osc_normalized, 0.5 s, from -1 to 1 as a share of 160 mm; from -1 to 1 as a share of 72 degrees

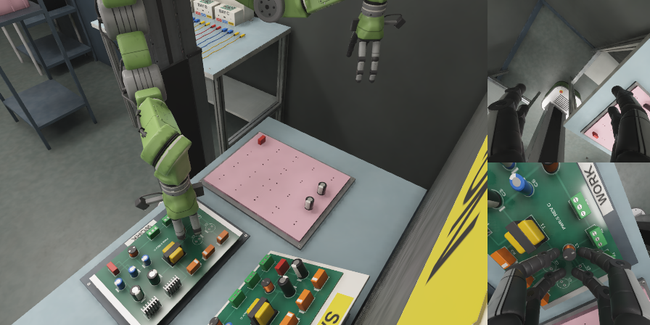R 415 -359 24, 0 0 -100, -88 47 0, 26, tips 18 -21 146, 18 22 146, -18 11 146, -18 -12 146. L 473 294 191, 0 0 -100, 64 -77 0, 126, tips 18 74 147, 18 -74 147, -18 -74 147, -18 74 147. Base. Camera 829 -576 682, -49 50 -71, 73 68 -3

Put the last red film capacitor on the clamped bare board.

[-0.006, 0.029, 0.113, 0.000, 0.001, 0.007, 0.59, 0.000, 0.016, 0.001, 0.000, -0.035, -0.001, 0.000, 0.009, -0.001, 0.000, -0.006, -0.002, 0.000, 0.000, 0.000, 0.000, 0.000, 0.000, -1.00, 0.000, 0.000, 0.000, 0.000, 0.000, 0.000, 0.000, 0.000, 0.000, 0.000, 0.000, 0.000, 0.000, 0.000, 0.000]
